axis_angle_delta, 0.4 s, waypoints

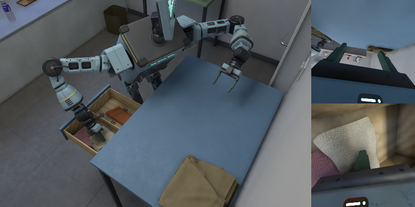R 248 -493 685, 49 20 -85, 79 30 53, 0. L 486 199 936, 19 -77 -61, 97 23 1, 90. Base. Camera 1080 -635 1962, -53 34 -77, 56 83 -3

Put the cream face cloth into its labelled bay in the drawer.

right position: 1.2 0.5 -0.1; rotation: 0.35 0.44 0.83 0.1; gripper: 0.0
left position: 0.0 0.0 0.0
base: 0.0 0.0 0.0
